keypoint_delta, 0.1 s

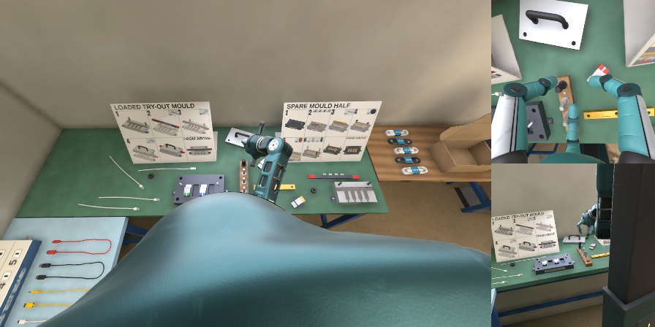R 37 738 438, -10 96 27, 76 25 -61, 58, tips 0 -37 152, 33 19 152, -32 18 153. Base. Camera 860, 0 89 46, 100 0 0

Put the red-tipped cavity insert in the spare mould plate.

R547517520484501490486504479t500501500i499500500m500500500 B500500500
